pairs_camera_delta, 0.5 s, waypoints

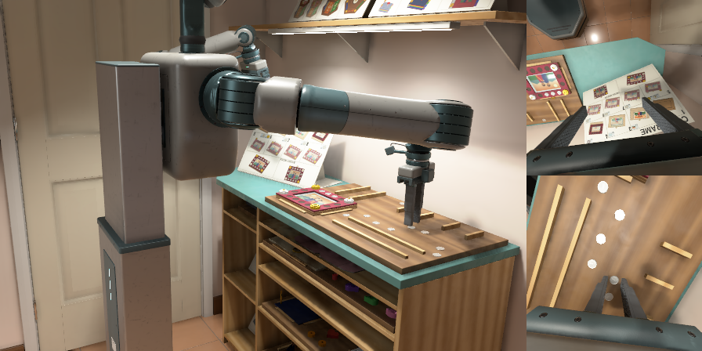R 433 129 1457, -1 97 25, 71 -16 68, 30. L 0 -275 1909, 25 89 38, -49 -22 84, 128. Base. Camera 524, 2 -97 -25

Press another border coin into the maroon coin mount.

R: position x=+1 y=+13 z=+3 rotation rx=+0.0 ry=+0.0 rz=+0.1 | L: position x=+0 y=+0 z=+0 | base forward=+0 left=+0 turn_left=+0.0
